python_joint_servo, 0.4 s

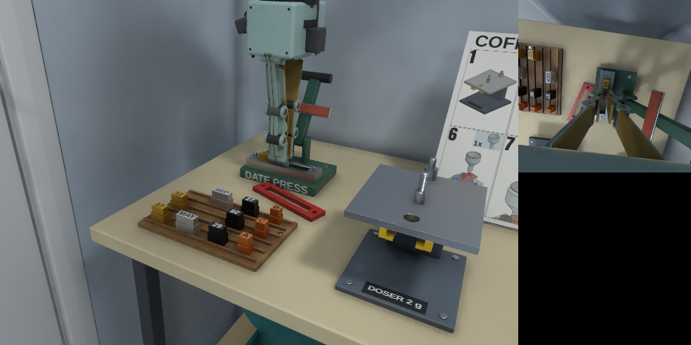R joints 48 58 78 0 45 132, 655 -694 65, 0 0 -100, 1 -100 0, 11. Torso joints 154. Camera 354 -97 324, 45 -79 -42, -86 -51 2
arm.servo_j([0.838, 1.011, 1.357, 0.001, 0.777, 2.296])
arm.gripper.move(0.011)
torso.move(0.154)

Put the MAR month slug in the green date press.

arm.servo_j([0.835, 1.019, 1.349, -0.002, 0.781, 2.299])
arm.gripper.move(0.024)
